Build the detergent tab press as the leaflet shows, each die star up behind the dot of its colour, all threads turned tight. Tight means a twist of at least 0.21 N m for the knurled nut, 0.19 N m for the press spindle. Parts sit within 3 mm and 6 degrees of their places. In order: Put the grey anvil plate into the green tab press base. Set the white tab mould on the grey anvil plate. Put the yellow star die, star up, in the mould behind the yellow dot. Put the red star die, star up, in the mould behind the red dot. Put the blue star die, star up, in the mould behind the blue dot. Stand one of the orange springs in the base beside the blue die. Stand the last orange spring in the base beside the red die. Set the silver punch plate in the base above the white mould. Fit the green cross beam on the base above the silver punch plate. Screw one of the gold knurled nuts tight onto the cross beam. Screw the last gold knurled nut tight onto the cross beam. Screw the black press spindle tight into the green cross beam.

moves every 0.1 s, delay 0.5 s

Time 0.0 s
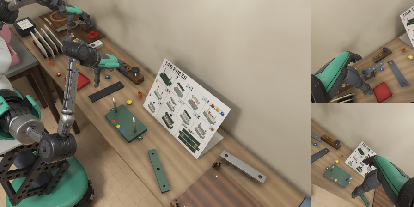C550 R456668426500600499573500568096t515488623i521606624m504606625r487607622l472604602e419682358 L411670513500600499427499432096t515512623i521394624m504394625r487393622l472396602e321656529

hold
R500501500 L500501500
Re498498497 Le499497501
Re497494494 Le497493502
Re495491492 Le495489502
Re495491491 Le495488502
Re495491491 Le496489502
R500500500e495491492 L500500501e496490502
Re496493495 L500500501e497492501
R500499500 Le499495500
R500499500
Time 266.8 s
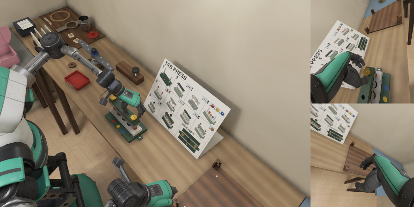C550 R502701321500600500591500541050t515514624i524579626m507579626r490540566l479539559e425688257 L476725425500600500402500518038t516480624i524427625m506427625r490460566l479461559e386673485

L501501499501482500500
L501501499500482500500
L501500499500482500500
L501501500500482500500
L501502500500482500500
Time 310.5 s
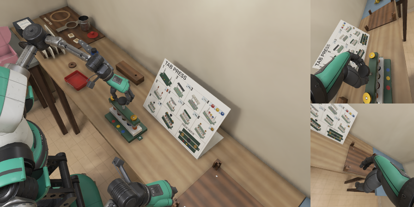C550 R502702321500600500591500541050t515514624i524579626m507579626r490540566l479539559e425688257 L463719441501600501409500542037t515479624i524427625m506427625r490459557l479460552e368671492

L500500500500557500500e547500471
L501500500501557500500t500491499i500505499m500505499
L501499500502556500500t500499500i500501500m500501500e542493462
L500499500502535501500t500501500i500499500m500499500
L500499500501492501500t499501500i500498500m500498500
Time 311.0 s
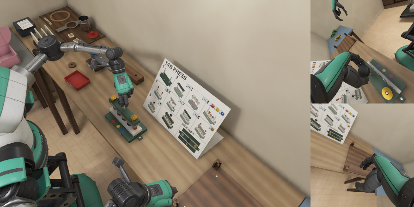C550 R502701321500600500591500541050t515514624i524579626m507579626r490540566l479539559e425688257 L463719441501600500484500599037t515480624i524428625m506428625r490458556l478458551e386683486

L500500501501458500500t499501500i500498500m500497500e471500527
L498500502501445500500t499502500i500497500m500497500
L498499501500443500500t500504500i500495500m500495500r500502502l500501501e453497533
L499499500500443499500t500503500r500502506l501502505
L500500499500444499500r500501505l500501504
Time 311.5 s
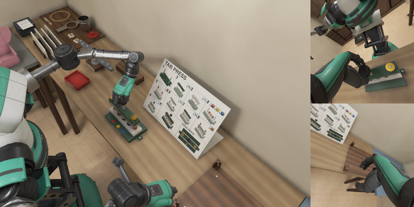C550 R502702321500600500591500541050t515514624i524579626m507579626r490540566l479539559e425688257 L463719440500600499560500580040t516482624i524427625m506427625r490458556l478458551e400681475

L500499499500445499500l500501503e460486515
L499500500499446499500r500500502l500500502
L499499500499449498500r500500502
L500499499500452498500r500500502l501500502
L501499499500453499500r500500502e499480495
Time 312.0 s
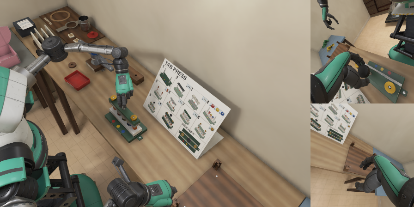C550 R502702321500600500591500541050t515514624i524579626m507579626r490540566l479539559e425688257 L463719441500600501466499594050t515486624i524421625m506421625r490460560l478460554e378680491

L500500500500452499500r500500502l501500502
L500499500500449499500r500500502
L500499500500446500500t500499500i500501500m501501500r500500502l500500502e529477481
L501499500500445500500t500495500i500505500m501505500
L501500500501444500500
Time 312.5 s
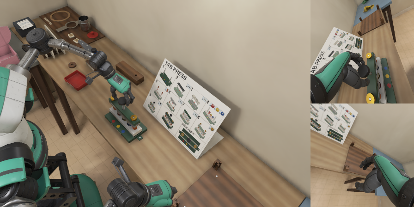C550 R502701321500600500591500541050t515514624i524579626m507579626r490540566l479539559e425688257 L463719441500600500404500528050t515486624i524421625m506421625r490460563l478460557e368671492

L500500499501444500500t500495500i500505500m500505500e543485466
L500500499500444500500t500496500i500505500m500505500
L500499499500444501500t500501500i500505500m500505500e536487460
L499501499500444502500t501498500i500501500m500501500e529476452
L499499499501458501500t501491498i499503499m499503498r500500499l501500499e518478460
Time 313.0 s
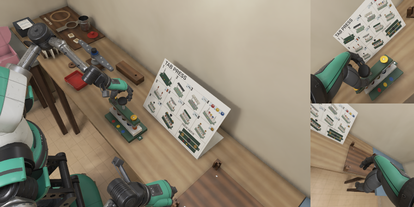C550 R502701321500600500591500541050t515514624i524579626m507579626r490540566l479539559e425688257 L463719441501600499423500437045t515483624i524423625m507424625r490460566l478461560e383661482

L499498498501480500500t502483497i499506499m499506498r500500497l501500497
Lt502482496i499508498m499509497
Lt502484497i499509498r500500497l501500497
Lt501484497i498511498m500510497r500500497l501500498
L499499500500515500500i498510498l500500498
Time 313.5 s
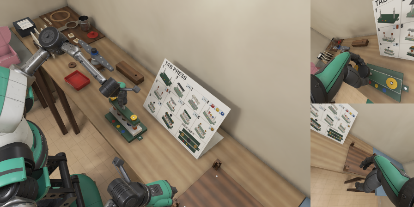C550 R502701321500600499591500541050t515514624i524579626m507579626r490540566l479539559e425688257 L463719441501600500513500401041t515482625i524427626m507427626r490460566l478461560e399652461

L499499501500537500500t501483496r500500497l500500498e479492519
L499500501500551500500
L499500501500555501500m500509498r500499497l500499498e465498532
L499500500500556501500
L500500500500556500500
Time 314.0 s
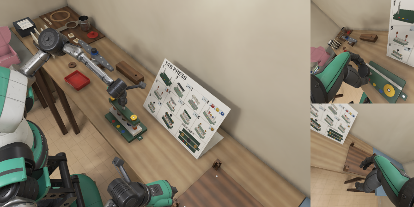C550 R502701321500600500591500541050t515514624i524579626m507579626r490540566l479539559e425688257 L463719441501600500520500402037t515480624i524427625m506427625r490460562l479460556e398651461

L499500500500556500500t499483496r500499498l500499498e460518534
L499500500500556500500
L499500500500553500500
L499500500499550500500r500498499e479524518
L499500500499547500500
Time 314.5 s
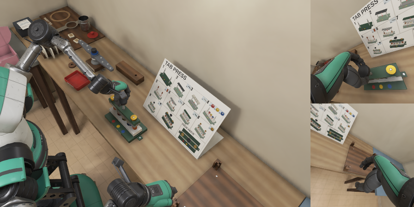C550 R502702321500600500591500541050t515514624i524579626m507579626r490540566l479539559e425688257 L463719441500600500432500427037t516480624i524427625m506428625r490459558l478459553e380653479

L499500500500546500500
L500500500500545500500e509534508
L500500500499548501500e519544504
L500500500499553501500
L500500500500556501500
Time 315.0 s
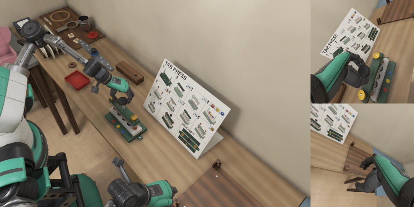C550 R502701321500600500591500541050t515514624i524579626m507579626r490540566l479539559e425688257 L463719441500600500401500516037t515479624i524427625m506428626r490458556l478459551e367664490

L500499500500556500500
L500499500500556500500e544504476
L500500500501556500500t500484497i499508498m501508497
L500499500501556500500t500493499i500504499m500504499e544493465
L500499500501555501500t500501500i500499500m499500500
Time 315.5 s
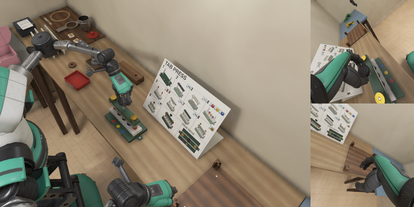C550 R502701321500600500591500541050t515514624i524579626m507579626r490540566l479539559e425688257 L463719441500600500451500587037t515480624i524428625m506428626r490457556l478459551e378681490

L500499500502523500500m500499500
L500499500502479500500t500501500i500498500m500498500e487498513
L499500501501452500500t499501500i500497500m500497500
L498500502500444500500t500503500i500496500m500496500e458500534
L499500501500443499500t500505500i500495500m500495500r500502504l500500503
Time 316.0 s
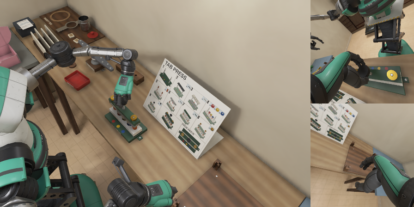C550 R502701321500600500591500541050t515514624i524579626m507579626r490540566l479539559e425688257 L463719441501600498550501587038t515481624i524427625m506428626r490457556l478459551e401681474

L500499500500443499500t500503500l500501503e452493526
L500500499500444499500m501498500r500502507l501502506
L499500499500445499500r500500504l500501503e462484513
L499500500499448499500r500500504l500500503
L500499500499451498500l500500502
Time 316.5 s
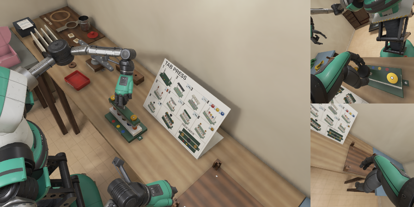C550 R502701322500600500591500541050t515514624i524579626m507579626r490540566l479539559e425688257 L463719441500600500500500600046t515484624i524423625m506424626r490457556l478459551e385681487

L500500500500452499500r500500502
L500499499500452499500r500500502e501480494
L500499499500451499500l501500501
L500499500500449499500r500501501e521478485
L501499500500446499500t500497500i500502500m500503500l500501501
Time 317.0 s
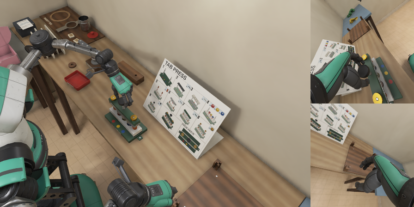C550 R502701321500600500591500541050t515514624i524579626m507579626r490540566l479539559e425688257 L463719441499600500416500555051t515487624i524420625m506421626r490459564l478460557e368673493

L501499500501444500500t500495500i500505500m500505500e539478473
L500500500501444500500t500495500m500506500e542481468
L500500499501444500500t500495500i500505500m500506500
L500500499500444500500t500496500i500505500m500506500e540493465
L500500499500444501500t501501500i500505500m500501500e534487460
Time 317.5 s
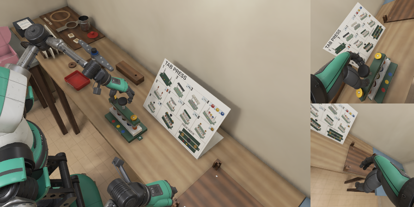C550 R502701321500600500591500541050t515514624i524579626m507579626r490540566l479539559e425688257 L463719441500600499406500467051t515486624i524420625m507421626r490460566l479460559e375663487

L499500499500449501500t501497500i500501500m500502499e527486461
L499499499500484501500t502489498i499502499m500505498r500499498l501499498
L499499499500525501500t502482497i499505499m499509497r500500497
L499499501500547500500t501483497i499508499m499510497l501499497e472495525
L499500501500551500500t500483497i499509499m500511497r500500497
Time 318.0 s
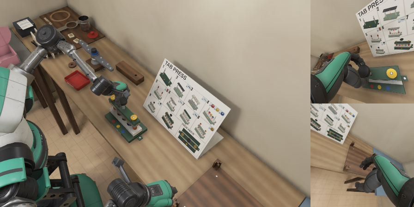C550 R502701321500600500591500541050t515514624i524579626m507579626r490540566l479539559e425688257 L463719441502600499480500402040t514482625i524427625m507427626r490460566l478461560e395656469

L499500500501552500500t500483496i499509498r500500497l500500498
L499500500501552501500t499482496r500500497l500500498e462511533
L499500500500552501500r500500497l500500498
L499500500500552500500e464519527
L499500500500551500500t499483496r499499497l500499498
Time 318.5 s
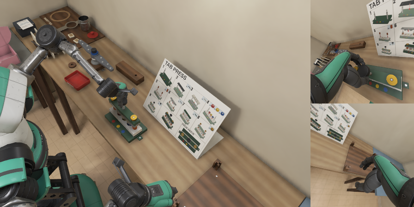C550 R502701321500600500591500541050t515514624i524579626m507579626r490540566l479539559e425688257 L463719441501600500465500406038t516480624i524427625m506428625r491460563l479460557e389653473

L499500500500550500500
L499500500499548501500
L499500500499547501500r500499498l500499498
L500500500499547500500e505529507
L500500500499548500500
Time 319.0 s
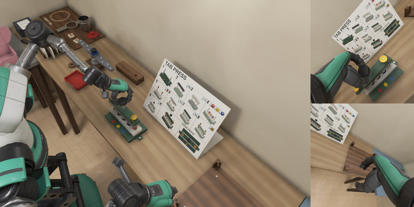C550 R502701321500600500591500541050t515514624i524579626m507579626r490540566l479539559e425688257 L463720441500600501403500474037t516480624i524427625m506427626r491460559l479460554e371661488

L499500500499549501500t500490498i499505499m500506498
L500500500500551501500t500499500i500501500m500501500r500500501l500500501
L500499500500534500500t500501500i500499500m500499500
L499499500500495500500t500501500i500498500m500498500
L499500500500465500500t499501500i500497500m500497500e476490508
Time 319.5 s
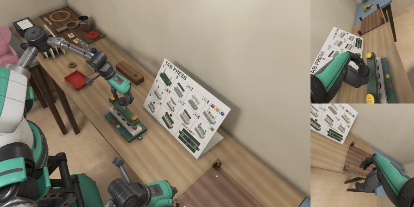C550 R502702321500600500591500541050t515514624i524579626m507579626r490540566l479539559e425688257 L463720441500600501419500558037t515480624i524428625m506428626r490458556l478458551e370675493

L498500500500454499500t500502500i500497500m500497500
L499499500500453499500t500504500i500495500m500495500r500501502l501502502
L500499500500453499500l500501503e486482500
L501500499499453499500t500494500i500505500m500506499r500501509l501502507
L500499499499452499500t500494500i500505500m500506499
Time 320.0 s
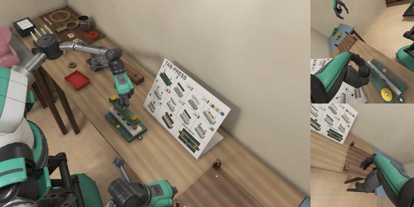C550 R503702321500600500591500541050t515514624i524579626m507579626r490540566l479539559e425688257 L463720441500600500448499585042t515482624i524426625m506426626r490459557l478458552e374678492

L500499500500452500500t500494500i500505500m500506500e515480489
L500499500500452500500t500499500i499500500m500500499
L500500500500453500500t501494499i499503500m500503499r500500499e529479480
L500500500500453500500t502488497i499506499m500506498r500500497l500500498
L500499500501461500500t502482496i499509498m500509498
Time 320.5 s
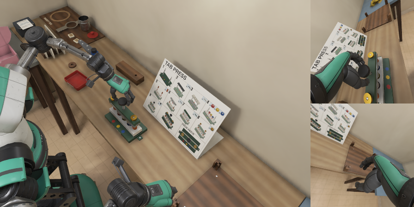C550 R502701321500600500591500541050t515514624i524579626m507579626r490540566l479539559e425688257 L463720441500600500401500516043t515482625i524424625m506424625r490460563l478460557e368669492

L500499500501479500500r500500497l501500497
Li499509498r500500497
Lr500500497l501499498
Lr500500497l500500498
L500500500500510500500t504475494i499512498m499511497r500500497l500500498e492499504
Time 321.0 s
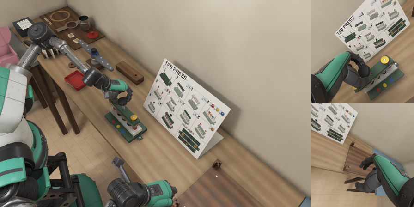C550 R502701321500600500591500541050t515514624i524579626m507579626r490540566l479539559e425688257 L463720441501600500424500435038t514479624i524426625m506427625r490460564l479461558e382660482

L500500500500531501500t504470491i498514497m499513496l500500498
L500500500500538501500t504469491i498515497m500513496r500499498l500499498
L500500500500523500500m500514496l500499498
L500500500500507499500r500499498
hold
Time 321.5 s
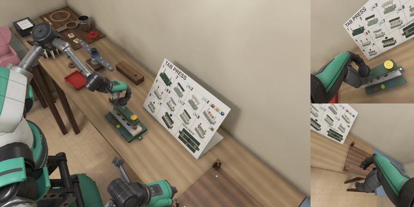C550 R502701321500600500591500541050t515514624i524579626m507579626r490540566l479539559e425688257 L463720441501600500430501429037t514479624i524427625m506427625r490460560l479460555e382659482

hold
L500500500500523501500t502469490r499499499l500499499
L500500500500542501500e477515514
L500500500499531500500
L500500500500512499500i499516496r500498500
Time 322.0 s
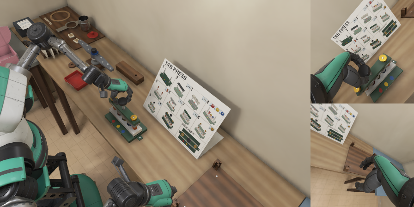C550 R502701321500600500591500541050t515514624i524579626m507579626r490540566l479539559e425688257 L463720441501600500408501461036t516479624i523427625m506428625r491459557l479459552e375663487

hold
L500500500500500500500
L500500500500503501500
L500500500500519501500
L499500499500536501500
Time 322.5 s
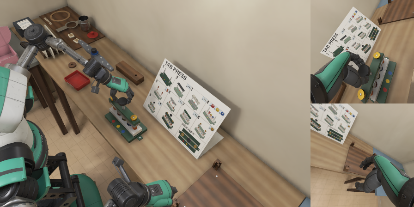C550 R502701322500600499591500541050t515514624i524579626m507579626r490540566l479539559e425688257 L463720441500600500400500500036t515478624i523427625m506428625r490458556l478458551e369667491

L499500500500532500500
L500500500500516499500t502470490
hold
L499500499
Le499495499
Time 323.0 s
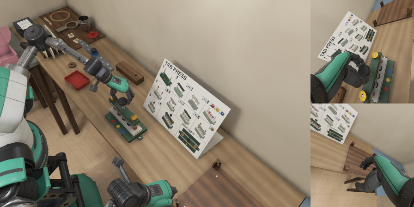C550 R502701321500600500591500541050t515514624i524579626m507579626r490540566l479539559e425688257 L463720441500600500402500520036t515478624i524427625m506428625r490457556l478458551e367671492

L499500499500512501500
Re500499500 L500500499500531501500e511519501
L500499499500537501500t500470490e516529501
L499499499500524500500
Lt496470490
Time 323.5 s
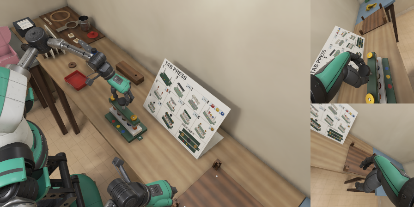C550 R502701321500600500591500541050t515514624i524579626m507579626r490540566l479539559e425688257 L463720441501600500408501540036t516478624i524427625m506428625r490457556l478458551e367672493

L498499498500502500500
hold
L499500499500504500500
L499500499500515500500t495470490m501512496
L499499498500521501500
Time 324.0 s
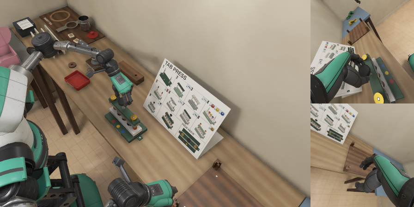C550 R502702322500600499591500541050t515514624i524579626m507579626r490540566l479539559e425688257 L464720442501600500432501573036t519478624i524427625m505429625r490457556l478458551e372680493

L499499498500515501500
Lt492470490
hold
hold
Lt491470490i499514497
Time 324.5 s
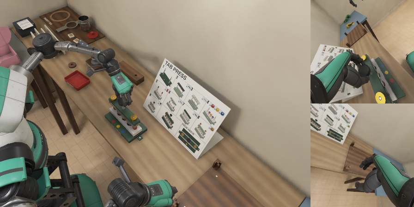C550 R502701321500600500591500541050t515514624i524579626m507579626r490540566l479539559e425688257 L463720441501600499442501581036t519478624i524427625m505429625r490457556l478458551e375681492

hold
L500500500501509500500
L500500500501520500500t490470490m501513496
L500499500500520500500
hold
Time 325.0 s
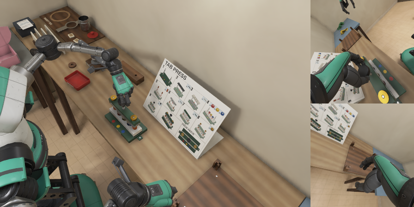C550 R502701321500600500591500541050t515514624i524579626m507579626r490540566l479539559e425688257 L463720441500600499448501586035t518479624i524428625m505428625r490457556l478458551e375682492

hold
hold
L501500500501513500500t489470490m502514495
L501500500501523500500
L502500501500518500500
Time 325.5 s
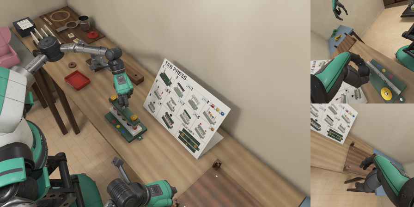C550 R502701321500600500591500541050t515514624i524579626m507579626r490540566l479539559e425688257 L463720441501600499467501594035t518478624i525429625m505428625r490457556l478458551e380683490

L504500501
Lt488471489i498509497m500515495
hold
Lt495479494i499507498m500512496
Lt496493499i500503500m500504499
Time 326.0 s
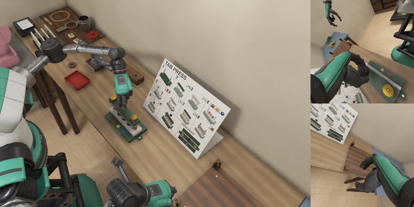C550 R502701321500600500591500541050t515514624i524579626m507579626r490540566l479539559e425688257 L462720441500600500485500599034t517478624i524431625m507427625r490457556l478458551e384684488

Lt500501500i501500500m500499500
Lt498501500i500499500
Lt498501500i499498500m500498500
Lt498501500i499498500m500498500
Lt498505500i499495500m500495500r500501501l500501501
Lt496507499i499492500m500494500r500500503
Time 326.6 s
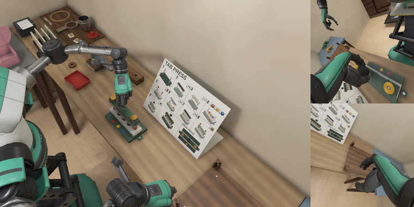C550 R502701321500600500591500541050t515514624i524579626m507579626r490540566l479539559e425688257 L462720441500600499488501599035t520478625i525430625m507426625r490457556l478458551e385684487

Lt497505499m499497500r500501504l501502505
Lt498501500i500497500m499500500r500501503l501501504
Lr500503504l501502504
Lr500502504l500500504
Lr500501505
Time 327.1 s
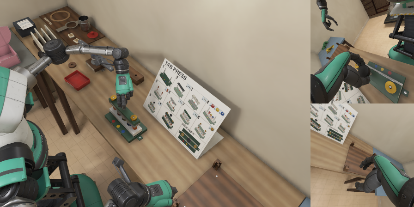C550 R502701321500600500591500541050t515514624i524579626m507579626r490540566l479539559e425688257 L463720441500600500489500599045t518484625i524425625m507422626r490457557l478459551e385684487

Lr500500502l500500502
Lr500500502
Lt499502500i500499500m500498500
Ll500500501
L500499500
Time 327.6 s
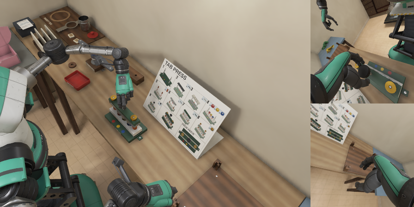C550 R502701321500600500591500541050t515514624i524579626m507579626r490540566l479539559e425688257 L463720441500600500489500599051t516486625i524420625m506420626r490460563l479461558e385684487

L500493500e501493499
L499487500
L499485500
L500487500
L500492500
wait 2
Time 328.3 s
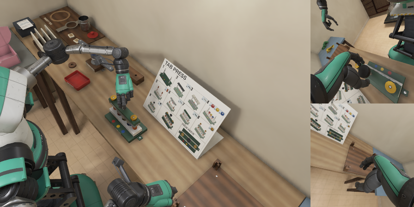C550 R502701321500600500591500541050t515514624i524579626m507579626r490540566l479539559e425688257 L463718441501600500488500599054t515488625i524419625m506419626r490460566l478461560e385682487

L499485500
L497471502t500502500i500497500m500498500
L488467514t500508500i500491500m500492500
L476470527t500512500i500487500m500488500e480488509
Re500501499 L468476536
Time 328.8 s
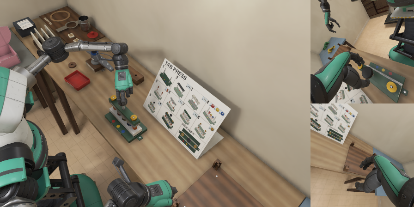C550 R502701321500600500591500541050t515514624i524579626m507579626r490540566l479539559e425688257 L463713441500600500488500599054t515488625i524419625m506419626r490460566l478461560e385681487

L466482538
L471488533
L480490524m500499500
L490496512
L497499503
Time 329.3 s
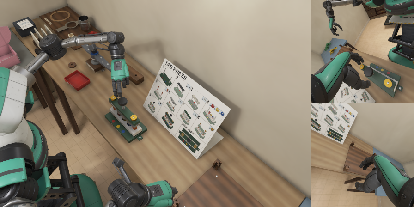C550 R502701321500600500591500541050t515514624i524579626m507579626r490540566l479539559e424688257 L456699449501600500488500599074t515497625i524408625m506409626r490460566l478461560e378676490

hold
L500500500
hold
hold
hold
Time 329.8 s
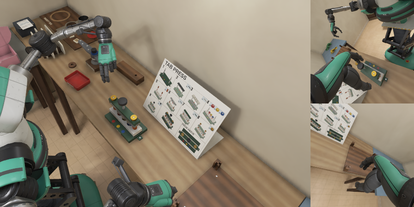C550 R502701321500600500591500541050t515514624i524579626m507579626r490540566l479539559e425688257 L445695462501600499488501599080t515500625i524406625m506406626r490460566l478461560e370677493

hold
hold
hold
hold
hold
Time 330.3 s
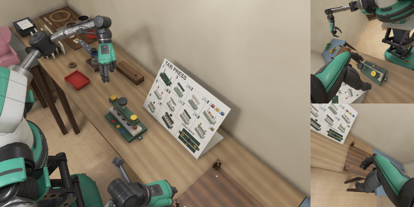C550 R502701321500600500591500541050t515514624i524579626m507579626r490540566l479539559e425688257 L445695462501600499488501599080t515500625i524406625m506406626r490460566l478461560e370677493

hold
hold
hold
hold
hold
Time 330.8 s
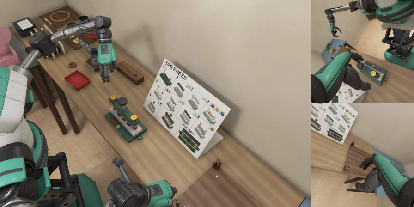C550 R502701321500600500591500541050t515514624i524579626m507579626r490540566l479539559e425688257 L445695462501600499488501599080t515500625i524406625m506406626r490460566l478461560e370677493

done
